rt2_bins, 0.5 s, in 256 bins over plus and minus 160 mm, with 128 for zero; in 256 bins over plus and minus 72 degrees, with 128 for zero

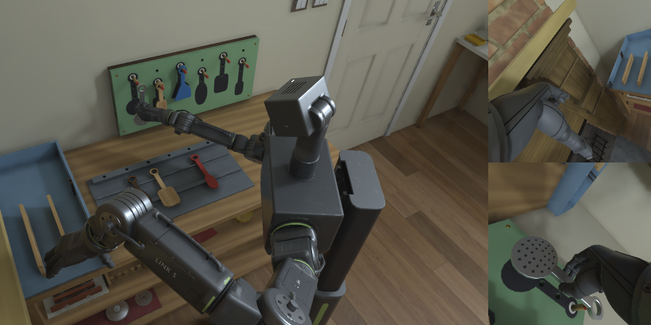R 552 -593 221, 51 -86 0, 86 51 0, 13, tips 13 26 105, 20 52 105, 5 51 106, -8 35 47, -18 35 43. L 505 290 547, 0 0 -100, -100 0 0, 81, tips 13 10 103, 18 -89 104, 3 -90 105, -11 -90 102, -24 -88 86. Base. Camera 281 711 1276, -8 -70 -71, -99 1 10

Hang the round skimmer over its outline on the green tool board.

0 135 121 133 125 132 128 254 128 128 128 128 128 128 128 128 128 128 128 128 128 128 128 128 128 128 128 128 128 0 128 128 128 128 128 128 128 128 128 128 128 128 128 128 128 128 128 128
